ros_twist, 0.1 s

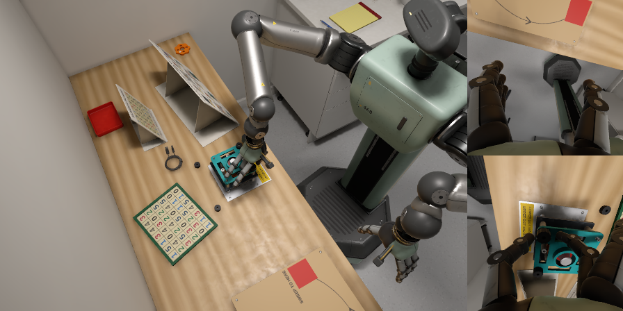R 493 -209 120, 5 0 -100, 100 5 5, 36, tips 0 -28 145, 23 103 128, 0 26 147, -23 103 128. L 439 282 278, 0 0 -100, 0 -100 0, 126, tips 0 76 145, 23 -74 147, 0 -74 147, -23 -74 147. Base. Camera 888 263 1222, -29 -43 -86, -80 61 -4

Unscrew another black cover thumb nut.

right_twist: {linear: {x: 0.000, y: 0.000, z: 0.000}, angular: {x: 0.00, y: 0.00, z: 0.00}}
right_gripper: {position: 0.025}
right_thumb: {thumb_x: 0.000, thumb_y: 0.066, thumb_z: 0.001}
right_index: {index_x: 0.000, index_y: 0.000, index_z: 0.000}
right_middle: {middle_x: 0.000, middle_y: -0.127, middle_z: 0.002}
right_ring: {ring_x: 0.000, ring_y: 0.000, ring_z: 0.000}
left_twist: {linear: {x: 0.000, y: 0.000, z: 0.000}, angular: {x: 0.00, y: 0.00, z: 0.00}}
left_gripper: {position: 0.126}
left_thumb: {thumb_x: 0.000, thumb_y: 0.000, thumb_z: 0.000}
left_index: {index_x: 0.000, index_y: 0.000, index_z: 0.000}
left_middle: {middle_x: 0.000, middle_y: 0.000, middle_z: 0.000}
left_ring: {ring_x: 0.000, ring_y: 0.000, ring_z: 0.000}
cmd_vel: {linear: {x: 0.000, y: 0.000}, angular: {z: 0.00}}
